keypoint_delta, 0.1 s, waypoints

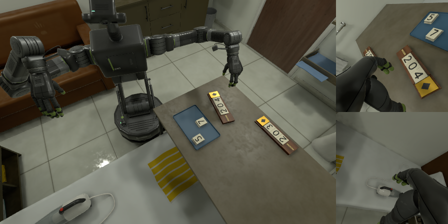R -447 540 390, 0 100 0, 23 0 -97, 96, tips 15 -12 123, 21 106 124, 4 106 125, -13 107 122, -28 104 102. L 346 702 673, 0 100 1, -26 -1 97, 80, tips 15 1 124, 24 -94 125, 7 -94 125, -10 -40 66, -21 -40 59. Base. Camera 849, -1 84 54, 100 1 0

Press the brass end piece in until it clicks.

done
